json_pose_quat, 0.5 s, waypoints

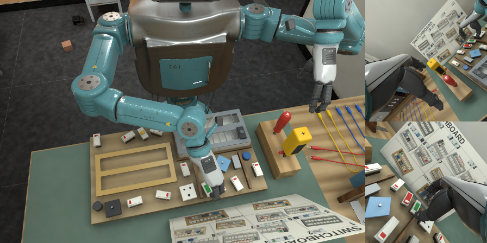R 607 26 103, 0 0 -100, 94 33 0, 54, tips 15 12 125, 21 81 126, 4 81 125. L 432 309 279, 0 0 -100, -100 0 0, 96, tips 15 12 123, 21 -106 124, 4 -106 125. Camera 842 -78 854, -51 5 -86, 9 100 0
{"right": {"position": [0.607, 0.026, 0.103], "rotation": [0.003, -0.578, -0.816, -0.001], "gripper": 0.054, "thumb": [0.015, 0.012, 0.125], "index": [0.021, 0.081, 0.126], "middle": [0.004, 0.081, 0.125]}, "left": {"position": [0.432, 0.309, 0.279], "rotation": [0.000, 0.707, -0.707, 0.000], "gripper": 0.096, "thumb": [0.015, 0.012, 0.123], "index": [0.021, -0.106, 0.124], "middle": [0.004, -0.106, 0.125]}}

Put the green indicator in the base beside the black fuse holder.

{"right": {"position": [0.611, 0.025, 0.066], "rotation": [0.001, -0.577, -0.817, -0.002], "index": [0.021, 0.082, 0.126], "middle": [0.004, 0.082, 0.126]}}
